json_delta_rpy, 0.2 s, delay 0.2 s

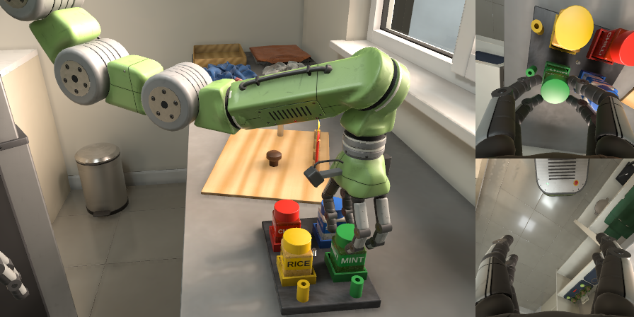R 383 -68 137, 0 0 -100, 0 100 0, 126, tips 18 -74 147, 18 74 147, -18 74 147, -18 -74 147. L 576 457 97, 0 0 -100, -93 38 0, 39, tips 19 27 146, 18 -28 147, -18 -27 147, -18 28 146. Base. Camera 869 -15 508, -69 56 -46, 64 77 -2

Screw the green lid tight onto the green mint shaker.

{"left": {"position": {"x": -0.2, "y": 0.7, "z": 0.1}, "rotation": {"roll": 0.0, "pitch": 0.1, "yaw": 22.8}}}
